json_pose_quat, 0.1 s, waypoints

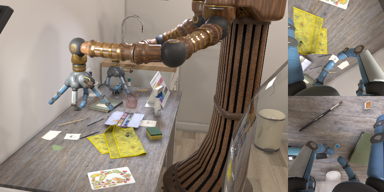R 646 -283 56, -3 3 -100, 77 64 0, 21, tips 0 -20 163, 144 0 159, 0 20 163, -146 0 158. L 724 498 219, 0 0 -100, 17 99 0, 20, tips 0 20 163, 146 0 157, 0 -20 163, -146 0 157. Base. Camera 417 1830 749, 1 -95 -33, -100 -2 3
{"right": {"position": [0.646, -0.283, 0.056], "rotation": [0.018, -0.424, -0.905, -0.008], "gripper": 0.021, "thumb": [0.000, -0.020, 0.163], "index": [0.144, 0.000, 0.159], "middle": [0.000, 0.020, 0.163], "ring": [-0.146, 0.000, 0.158]}, "left": {"position": [0.724, 0.498, 0.219], "rotation": [0.001, 0.084, 0.996, -0.002], "gripper": 0.020, "thumb": [0.000, 0.020, 0.163], "index": [0.146, 0.000, 0.157], "middle": [0.000, -0.020, 0.163], "ring": [-0.146, 0.000, 0.157]}, "base": [0.000, 0.000, 0.000]}

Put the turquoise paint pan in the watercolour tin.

{"right": {"position": [0.642, -0.279, 0.034], "rotation": [0.016, -0.423, -0.906, -0.014], "index": [0.146, 0.000, 0.158], "ring": [-0.145, 0.000, 0.158]}, "left": {"position": [0.723, 0.498, 0.219]}}
